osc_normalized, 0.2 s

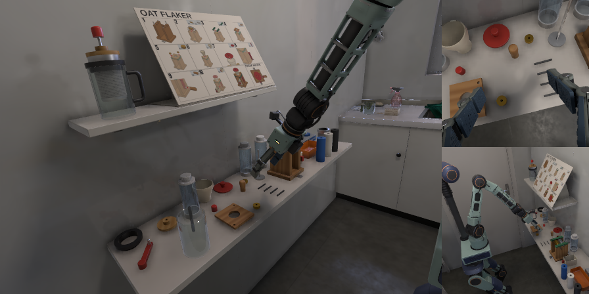R 544 29 145, 58 -3 -81, -1 -100 3, 101. Base. Camera 108 597 480, 71 -62 -33, -68 -73 -11

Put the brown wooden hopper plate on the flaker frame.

[-0.007, 0.134, -0.055, 0.005, -0.010, 0.002, -0.56, 0.000, 0.000, 0.000]
